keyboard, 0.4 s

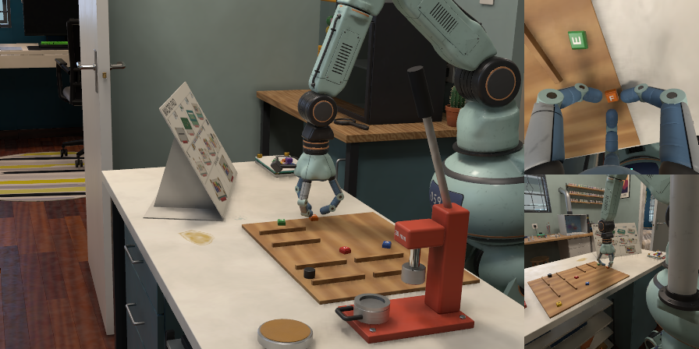R 134 566 1739, 1 100 1, 49 -1 87, 29, tips 0 -23 133, 20 11 132, -19 11 133. Base. Camera 590, 1 26 96, 100 -2 0

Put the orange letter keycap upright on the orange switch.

> d1 f13
